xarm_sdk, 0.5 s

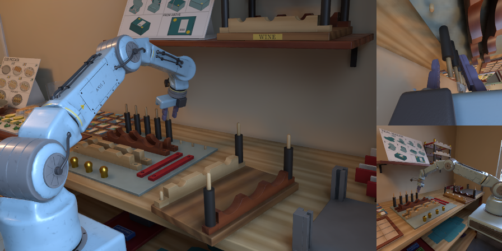R 747 228 114, 10 36 -93, -97 26 0, 35. Camera -258 -655 492, 74 60 -30, 61 -79 -6
arm.set_servo_cartesian([746.9, 227.9, 114.3, -179.8, 21.7, -104.9])
arm.set_gripper_position(413)

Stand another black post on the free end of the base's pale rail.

arm.set_servo_cartesian([746.5, 233.5, 98.2, -179.9, 21.7, -104.9])
